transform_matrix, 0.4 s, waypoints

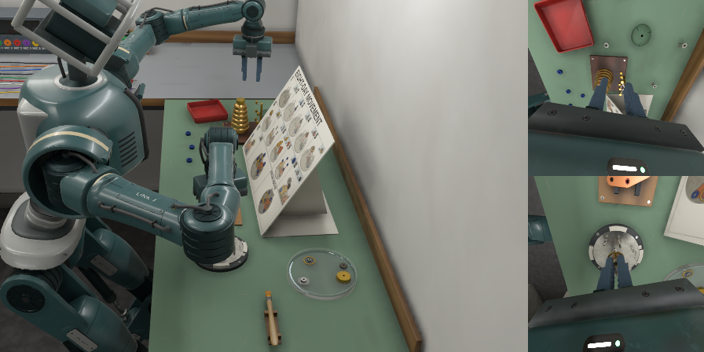R 330 -98 83, 0 0 -100, 94 35 0, 8. L 419 498 173, 0 -1 -100, 99 -12 1, 30. Base. Camera 329 -1206 935, 7 83 -55, 100 -5 5
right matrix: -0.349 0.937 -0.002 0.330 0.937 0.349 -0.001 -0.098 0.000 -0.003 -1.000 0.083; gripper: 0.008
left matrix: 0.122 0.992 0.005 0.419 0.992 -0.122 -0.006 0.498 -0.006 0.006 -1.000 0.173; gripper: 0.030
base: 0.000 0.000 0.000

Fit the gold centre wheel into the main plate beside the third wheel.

right matrix: -0.337 0.941 -0.002 0.327 0.941 0.337 -0.003 -0.097 -0.002 -0.003 -1.000 0.072; gripper: 0.000
left matrix: 0.122 0.993 0.005 0.419 0.993 -0.122 -0.006 0.498 -0.005 0.005 -1.000 0.173
